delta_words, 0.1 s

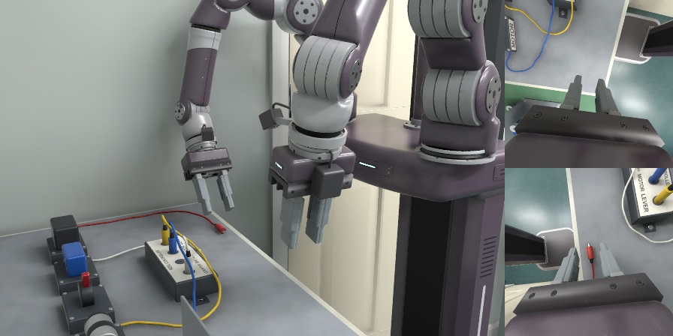R -78 363 999, 26 82 -51, -88 -1 -47, 40. L 62 265 620, -10 98 19, 90 1 44, 28. Base. Camera 418, 0 27 96, 100 1 0

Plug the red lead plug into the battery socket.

R down 1 tipaway 0 L right 8 up 1 near 12 tipaway 0 B500500500
